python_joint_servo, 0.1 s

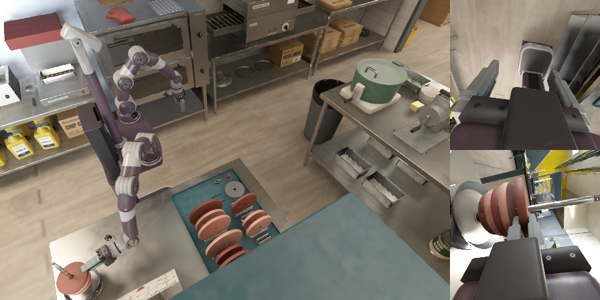R joints 124 58 39 60 53 -71 -107, -403 -569 155, -99 -12 -8, -8 1 100, 16. L joints 0 11 22 110 0 37 0, 395 186 230, 0 0 -100, 0 -100 0, 94. Torso joints 755. Base. Camera -65 -1229 1398, 33 58 -75, 87 -50 0
right.servo_j([2.170, 1.016, 0.678, 1.040, 0.922, -1.237, -1.873])
right.gripper.move(0.016)
left.servo_j([-0.003, 0.198, 0.379, 1.923, 0.001, 0.643, 0.002])
left.gripper.move(0.094)
torso.move(0.755)
base.move(0.000, 0.000, 0.000)

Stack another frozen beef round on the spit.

right.servo_j([2.166, 1.015, 0.677, 1.042, 0.935, -1.240, -1.878])
right.gripper.move(0.031)
